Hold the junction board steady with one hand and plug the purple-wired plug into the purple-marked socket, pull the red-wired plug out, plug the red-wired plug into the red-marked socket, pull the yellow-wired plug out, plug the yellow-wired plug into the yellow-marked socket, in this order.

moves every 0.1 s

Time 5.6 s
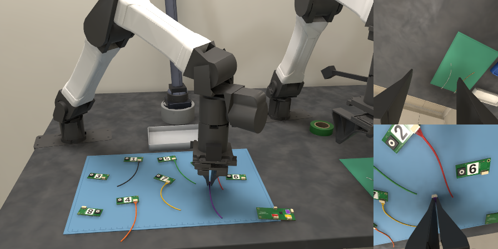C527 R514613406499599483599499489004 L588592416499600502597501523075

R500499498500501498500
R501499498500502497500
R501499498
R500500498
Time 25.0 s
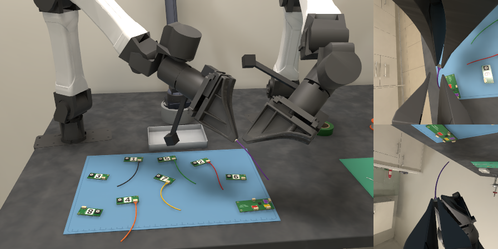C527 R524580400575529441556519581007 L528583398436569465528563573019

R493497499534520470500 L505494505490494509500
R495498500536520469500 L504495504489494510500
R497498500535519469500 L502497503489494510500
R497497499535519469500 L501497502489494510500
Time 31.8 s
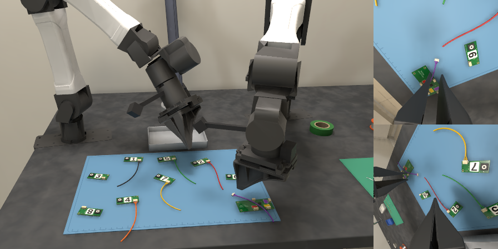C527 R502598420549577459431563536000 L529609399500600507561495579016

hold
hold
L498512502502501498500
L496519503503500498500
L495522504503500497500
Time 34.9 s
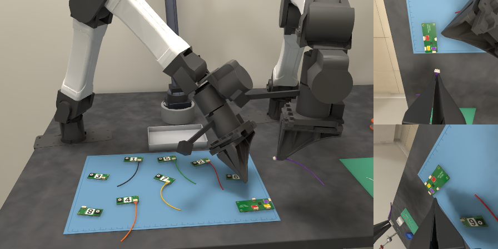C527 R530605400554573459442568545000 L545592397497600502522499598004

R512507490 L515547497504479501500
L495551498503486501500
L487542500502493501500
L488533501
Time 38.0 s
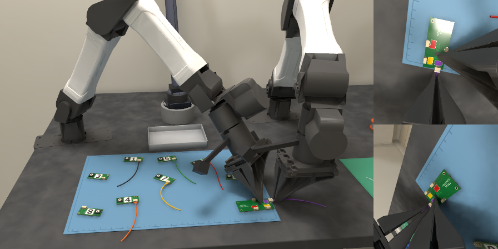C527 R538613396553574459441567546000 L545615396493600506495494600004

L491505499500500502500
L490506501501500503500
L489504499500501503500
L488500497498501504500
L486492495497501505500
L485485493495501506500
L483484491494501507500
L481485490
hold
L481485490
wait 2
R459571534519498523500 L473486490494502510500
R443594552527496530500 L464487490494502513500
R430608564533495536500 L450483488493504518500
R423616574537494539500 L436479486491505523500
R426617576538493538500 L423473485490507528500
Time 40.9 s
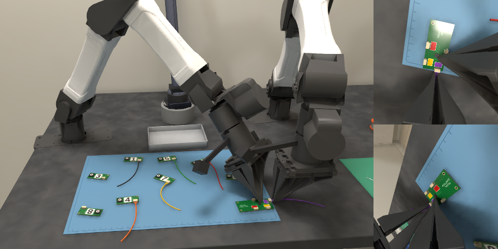C527 R538613396553574459442567546000 L545615396494600506494493600004

R471546520 L511500502
L509499502
hold
L509499502501500498512
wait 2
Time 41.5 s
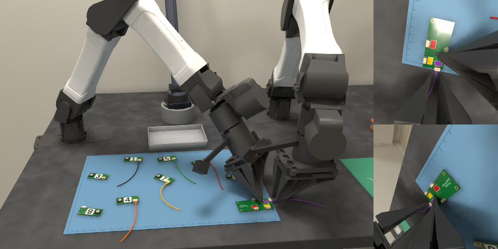C527 R538613396553574459442567546000 L546615396493600507494493600016

L507499501
R473543519511500514500
R485523511506500507500
R497502503501500501500
R500492502500500499500
R500486504501499499500
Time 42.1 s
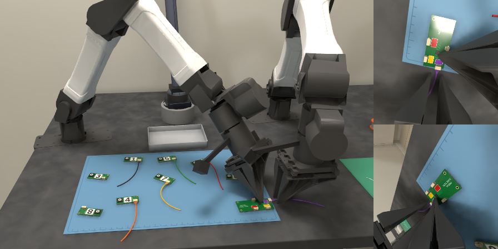C527 R538612395553573458442568545000 L546615396494600507493493600016

R492484509
R485482515501500499500
R477482519503504496500
R472485523505509492500
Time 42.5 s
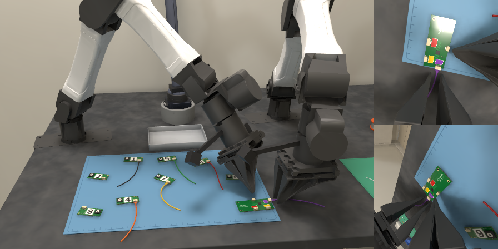C527 R533609399553574459443567548000 L546615396494600507493493600016

R463490528512518486500
R455495533519527480500 L504497501
R450497536524534475500 L501490499498500500500
R448498538526537473500 L499480496497500501500
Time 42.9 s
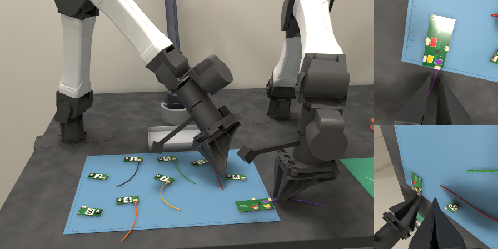C527 R518607411557571458478563575000 L546615396494600507493493600016

R449499540528536473500 L500469496
R449501540528536473500 L502460496496501500500
R448503541529536473500 L504449498495507500500
R448505543529535473500 L504443503493515499500
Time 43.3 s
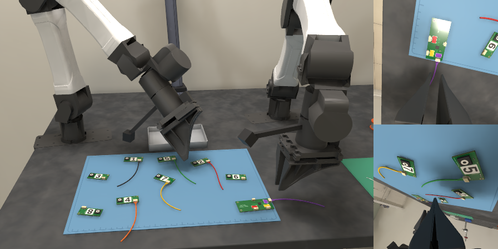C527 R499607426560566455535528589000 L546605396494600505496495600016

R448505544529534473500 L492448515493524497500
R451505543530533473500 L478458530493529496500
R470505531532533472500 L464474540492532495500
R493504513532533471500 L457486546491533495500
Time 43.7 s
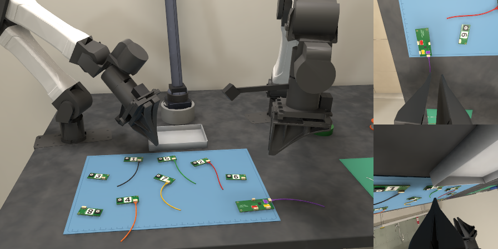C527 R484606440564561453569481570000 L542591402497600499524502597016

R521503493532530472500 L456495548492532494500
R539498477530528472500 L456498547492532493500
R545498471522520479500 L458505544493531492500
R541500473514513487500 L461515541493531491500
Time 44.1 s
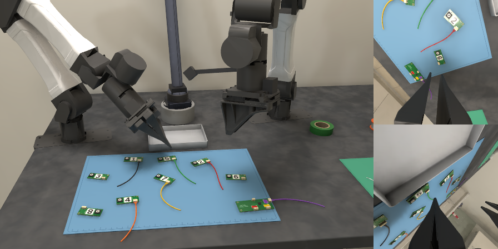C527 R493606436567555451572435525000 L525590419502599489562507578016

R535498477 L473533529495529491500
R529495481 L485547515497526490500
R522495486 L495548505497522491500
R515496491 L499543500498517493500
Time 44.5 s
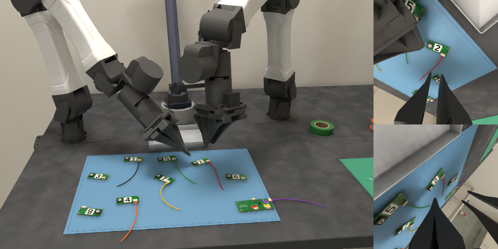C527 R504607429567554450568429515000 L515604428508598481587502549016

L502532501499511495500
L502524502
L502515503501502498500
hold
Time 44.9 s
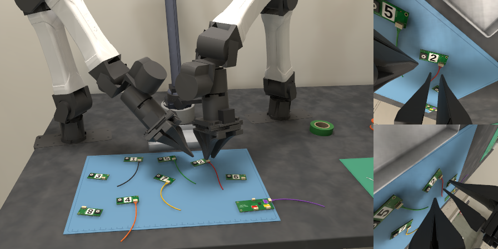C527 R506607428567555450569429514000 L515612428510597479591500541016

hold
hold
R504502501501500499500 L501506501
R504508505502500499500 L501508501501501498500
R506511506503501498500 L501510502501501497500
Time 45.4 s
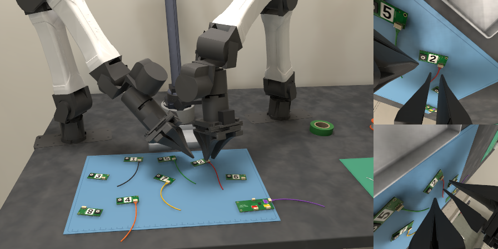C527 R506608428567555451569429514000 L515612428510597479591500541016

R507512508503501497500 L502512503502502497500
R506513508503501498500 L502512503502502497500
R502514507503501500500 L502511503501502497500
R495518506503501504500 L502510503501502497500
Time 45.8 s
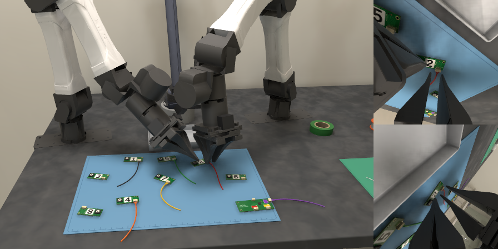C527 R509611431569555452566426511000 L516615429512597480591497541016

R487524507503500509500 L502509503
R478533510503499514500
R471540512505499518500
R470542512505498519500
hold
R470541512
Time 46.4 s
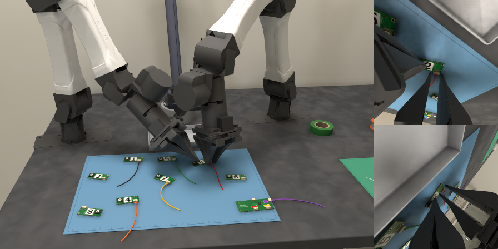C527 R509612431568555452567426510000 L516616429513597481592496540016

hold
L501505501
L500502500500500499500
L500499498500500500484
hold
L499499499499500500500
L499499499
R469542512505499519500
R465545513506499521500
R461548514507499523500 L501499497
R456554518508498526500 L503500491497499499500
R451559522509496528500 L505501484494498498500
R445564525510496531500 L508501477491497496500
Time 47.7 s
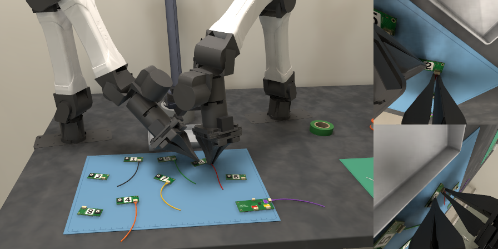C527 R509612431568556452567427510000 L516616429513597481591496541005

R441569530512494533500 L510501470489496495500
R439570530512494534500 L513500464486496494500
R439570530 L511500467488496495500
R443566527511496532500 L503501486495499498500
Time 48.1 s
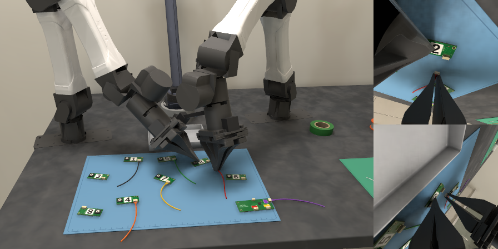C527 R509612432569556453567427511000 L520616421518594471590496544005

R448561522510497529500 L496501502502501501500
R457551516507498525500 L496498507507502503500
R465543510506500520500 L497494510511503504500
R467542510506500520500 L497495507509503504500
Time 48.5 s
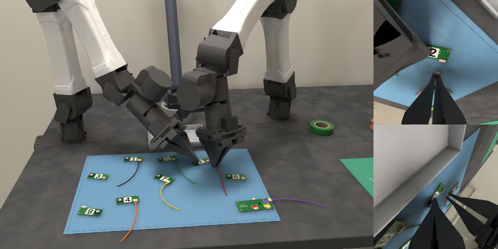C527 R509612431568555452567426511000 L518614424514597479591496541005

L499498503
hold
R467542511
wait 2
R485521506503500510500 L499493499500500500500
R500502501501500501500 L498483498498500501500
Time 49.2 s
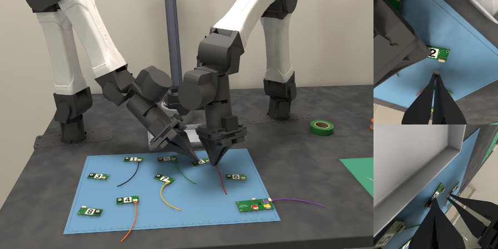C527 R509612431569555452566426511000 L518613425512597481591497541005

R504491496500500499500 L498473498
R508483490501500499500 L500464498
R518479474507502494500 L502451495498503502500
R529477455512504486500 L505445489498506503500
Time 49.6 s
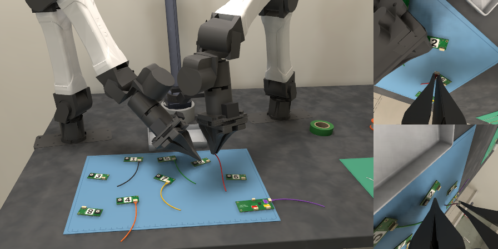C527 R511609427569555453565425508000 L518604425512597481592497540005

R533486444517505483500 L513456472499508502500
R531496443519505485500 L522475456500509501500
R529503444521504487500 L526492444501511500500
R526506446520504489500 L526503442502511500500
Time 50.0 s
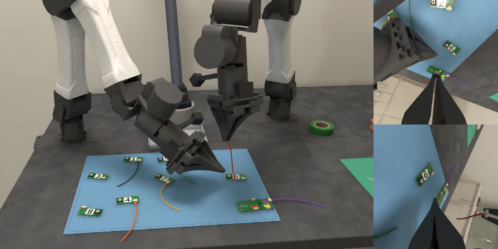C527 R523605407577550461549414485000 L524591410507597477596500529005

R521506455513503493500 L526505440501512501500
R513505470506501498500 L527505441501510501500
R506504484 L529507447
L529514456501504500500
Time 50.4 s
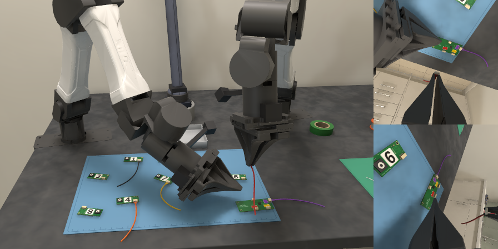C527 R529606395580549465543413476000 L533593388504597477599500517005

R501504498 L520524470499508501500
L508533480496513502500
L500540494497511501500
L497541508
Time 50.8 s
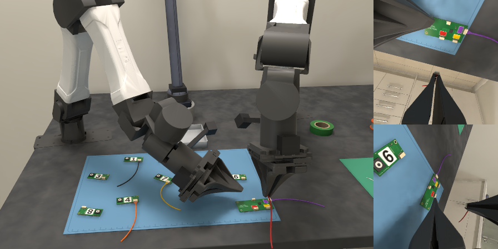C527 R529606394580549465543413475000 L537603379500596473600502505005

L497524510500502499500
L496505505
L495492500
hold
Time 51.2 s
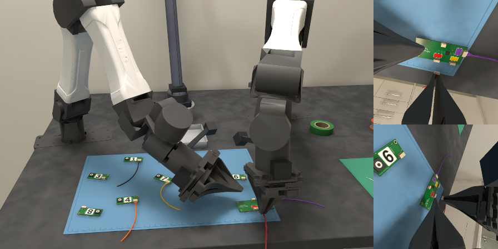C527 R529606394580549465543413475000 L537612382501597475600500504005

hold
hold
hold
R506505499501500500500 L497496501
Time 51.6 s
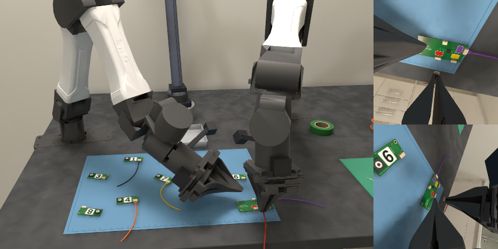C527 R529606395580549465543413475000 L537612382500597474600501504005

R511506499 L496497501
R513510495 L496498501498500499500
R514512495 L496498501497500499500
R513512495501499500500 L496500501497500499500
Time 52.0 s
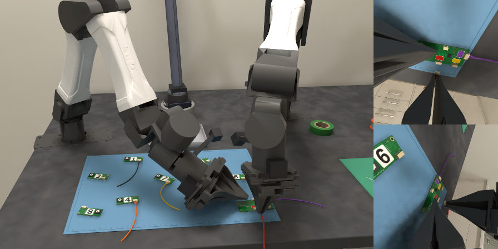C527 R532610393579550465544414474000 L536613383501597474600500504005

R509511497501499501500 L497500501497500499500
R500519503503499504500 L497499500
R491530510506499509500 L498497500498500499500
R485539514508500512500
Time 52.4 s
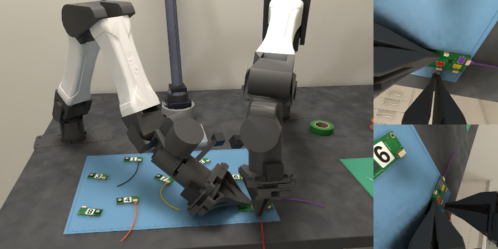C527 R533613393579552466545415474000 L535615384503596474600498503005

R480550518510500516500
R479551519510500517500
R479551519
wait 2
L502495498498498500500
L505495498498496500500
L503496500
L502495501
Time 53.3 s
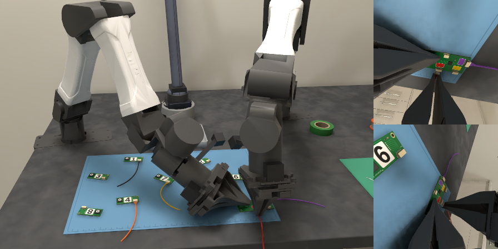C527 R533613393579552466545415474000 L536616384503597474600498505005

L500494501498500500500
L499494501
L498497506500500500500
L498501512504500500500
L499508515507501499500
L500514519509501499500
L500515521510501498500
L499513522
L498502517507501500500
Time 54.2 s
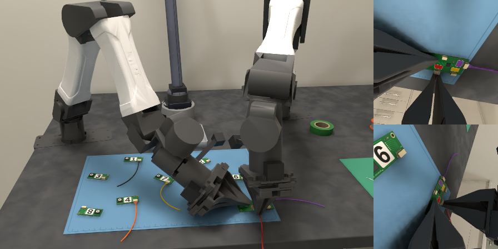C527 R533613393579552466545415474000 L535616385503597474600499505005

L496493513504501501500
L496496518506501500500
L497501523509501500500
L497503524509501500500
L497502523509501500500
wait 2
R453581525516503529500 L497509538516501500500
R429609532522506541500 L497514554523502499500
R411627541525508550500 L497515574532502498500
R397639545527509556500 L497515595541503498500
R394640542526511557500 L498512613549503497500
R395636535524513556500 L498509630556503497500
R396635531523514556500 L499506640561503496500
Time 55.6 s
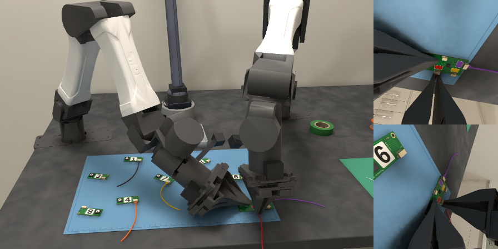C527 R532615393577554466547416472000 L535616387503597477600498505004

R396635528522515556500 L499504647565503496500
L499501647565503496500
R396635530523514556500 L498502642563503496500
R396637538525512556500 L498506619553503497500
R400637546527509555500 L497510591541503498500
R421619545524505546500 L497514563529503498500
R443598542521502535500 L498513535516502499500
R460577533516501526500 L502504508505501500500
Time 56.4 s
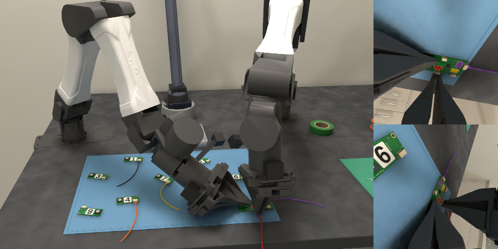C527 R532614393578553466546415473000 L535616386503597475600498505004

R474557523512501518500 L505495485495499500500
R476553519511501517500 L506493482494499500500
L504493484
L503493484
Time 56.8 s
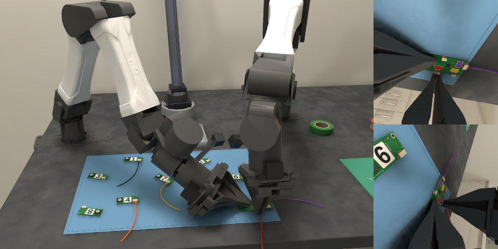C527 R533613393579551466544414474000 L536616385503596474600498506004

hold
R475555520 L503493484493499501511
hold
L503493486494500500500
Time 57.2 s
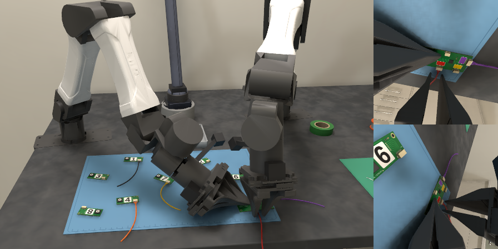C527 R533613393579551466544414474000 L536615383503596471600499506015

hold
R477551518510501516500
R487528511506501509500
R497505503502500501500
R499496501501500500500
R500493501500500500500
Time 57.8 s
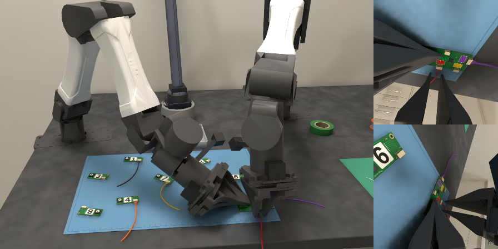C527 R533612393580550466543414474000 L536615382503596471600499506015

R497492503
R493489503500500501500
R489484506496497502500
R486482507491493505500
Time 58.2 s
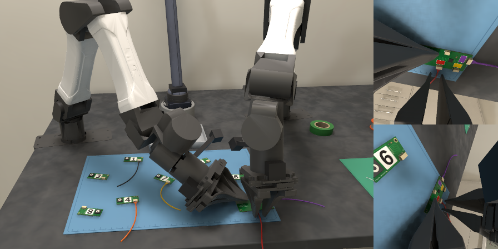C527 R531610394579551466545414475000 L536615382503596471600499506015

R480484510480486510500
R475489512469479515500
R472495517462473519500
R470500520458469521500
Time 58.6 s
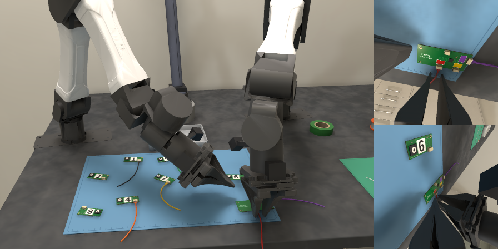C527 R524605398578553467560422518000 L536615382503596471600499506015

R468502518458469521500
R467503519457468521500
R466502518458468520500
R465502517458467520500 L502494495498500500500
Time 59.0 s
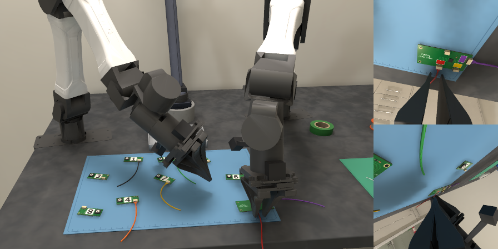C527 R513606404577556469556466576000 L536615382503596471600499506015

R465502516458467520500 L497494501501500500500
R466503516458467520500 L489493509504502500500
R465504517458466520500 L476491515505507500500
R465505516459466520500 L459492521505514500500
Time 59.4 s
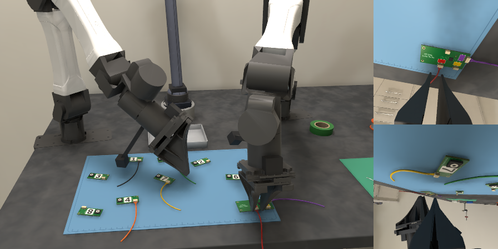C527 R500606409576558471518525595000 L533612385502596474600499503015

R467504516461468519500 L445497527505521500500
R469504515464470517500 L438503532505526500500
R471504513473477513500 L437507535505528500500
R474505511484485509500 L440508534504528500500
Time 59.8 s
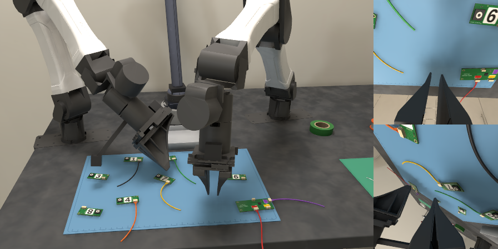C527 R490607414574560471476564573000 L512611395495597478596499474015

R479504510 L443507532503527501500
R483504508498497502500 L449506529502524501500
R487504506 L459505523502517501500
R491504505 L472505516501510500500
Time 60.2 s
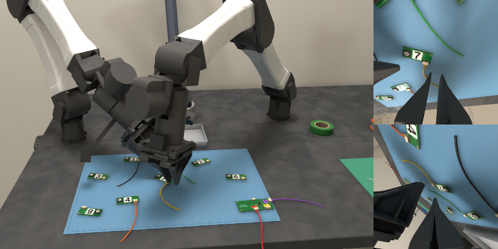C527 R484607416574561472469568566000 L494612405487598482585501447015

L484504510
L493504506
hold
hold
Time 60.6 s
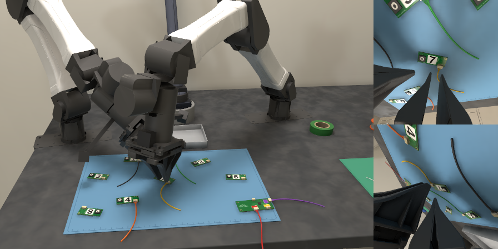C527 R483607417574561472469568566000 L490612407487598483583501444015

R501507503501500501500 L501504499
R504511503 L503504498499500499500
R508516502501501501500 L503505499
R510518502 L504507499500501498500
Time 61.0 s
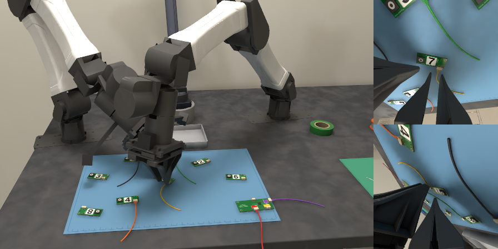C527 R486610417574561472469568567000 L490614407487598482583501444015

R509516501 L504506500
R506515502501501502500 L504507500500501498500
R498517506503501504500 L504508500
R490522511506500507500 L504507500
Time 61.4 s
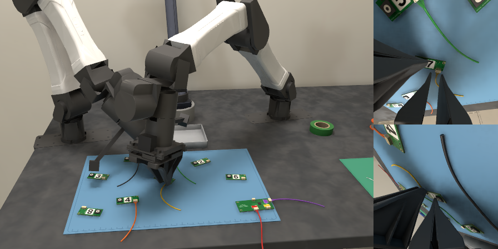C527 R488613417573562472469567567000 L491615407488598482583500444015

R482529516510500510500 L503506499
R477536520512500513500
R476537521513500514500
hold
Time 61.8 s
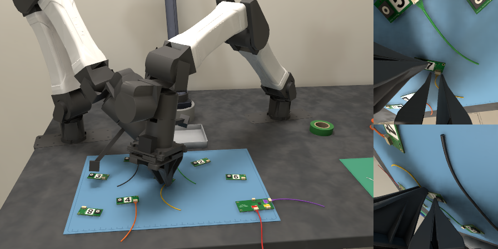C527 R488614417573562472469567567000 L491615407488598483583500444015

R475537521
hold
R475537522
L501501499
L500499499500500500484
L501498498
hold
